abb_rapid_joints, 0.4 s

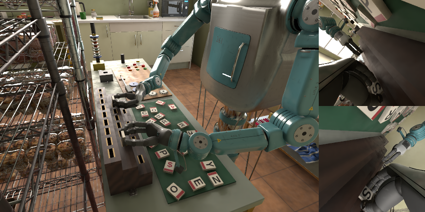R joints 32 36 -70 88 -107 -27 53, 541 -97 119, 100 2 10, -2 100 -7, 29, tips 15 22 125, 21 67 125, 4 66 125. L joints 5 13 -16 87 -52 25 -28, 541 132 118, 100 0 9, 0 100 0, 29, tips 14 -23 124, 21 -67 125, 4 -67 126. Torso joints 353. Base. Camera 597 563 501, -30 -79 -53, -94 33 3
T_ROB_R: MoveAbsJ [32.1,35.5,-69.8,87.8,-106.9,-26.9,52.9], vmax, fine, tool0;
T_ROB_R: g_MoveTo 28.9;
T_ROB_R: Set_thumb [15.0,22.3,124.5];
T_ROB_R: Set_index [21.1,66.6,125.4];
T_ROB_R: Set_middle [4.1,65.8,125.1];
T_ROB_L: MoveAbsJ [5.2,13.0,-16.0,87.0,-52.5,24.6,-28.5], vmax, fine, tool0;
T_ROB_L: g_MoveTo 29.0;
T_ROB_L: Set_thumb [13.8,-23.2,124.4];
T_ROB_L: Set_index [21.2,-67.1,125.5];
T_ROB_L: Set_middle [4.3,-67.3,125.5];
Set_torso [352.7];
Set_base [0.0,0.0,0.0];

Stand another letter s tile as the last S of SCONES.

T_ROB_R: MoveAbsJ [31.3,36.1,-69.1,89.3,-105.9,-26.3,51.6], vmax, fine, tool0;
T_ROB_R: g_MoveTo 35.2;
T_ROB_R: Set_thumb [14.9,19.8,124.7];
T_ROB_R: Set_index [21.1,69.9,125.5];
T_ROB_R: Set_middle [4.1,69.9,125.3];
T_ROB_L: MoveAbsJ [4.6,14.1,-17.0,88.6,-52.9,23.0,-27.2], vmax, fine, tool0;
T_ROB_L: g_MoveTo 35.2;
T_ROB_L: Set_thumb [13.7,-20.6,124.6];
T_ROB_L: Set_index [21.3,-71.1,125.6];
T_ROB_L: Set_middle [4.3,-70.5,125.7];
Set_base [-0.1,-0.1,0.0];
